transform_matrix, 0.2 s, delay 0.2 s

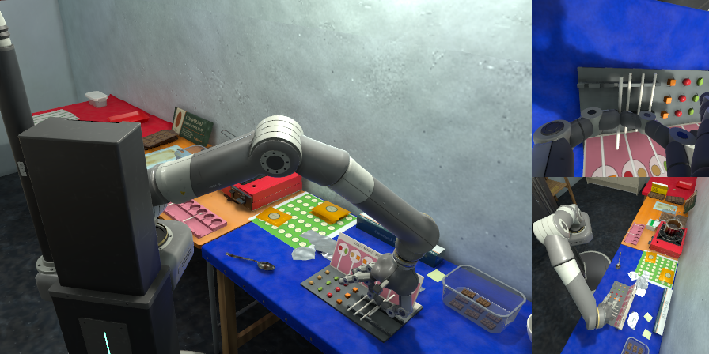R 159 -606 53, 15 19 -97, 59 77 24, 0, tips 0 -12 158, 30 114 165, 0 8 160, -30 115 165. Base. Camera -798 -481 917, 87 17 -46, 18 -98 -1
matrix: -0.795 0.588 0.148 0.159 0.607 0.771 0.193 -0.606 -0.001 0.243 -0.970 0.053; gripper: 0.000; thumb: 0.000 -0.012 0.158; index: 0.030 0.114 0.165; middle: 0.000 0.008 0.160; ring: -0.030 0.115 0.165
base: 0.000 0.000 0.000

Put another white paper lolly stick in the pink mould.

matrix: -0.793 0.592 0.147 0.182 0.610 0.770 0.188 -0.564 -0.002 0.239 -0.971 0.069; thumb: 0.000 -0.011 0.157; index: 0.030 0.114 0.166; middle: 0.000 0.005 0.159; ring: -0.030 0.114 0.166
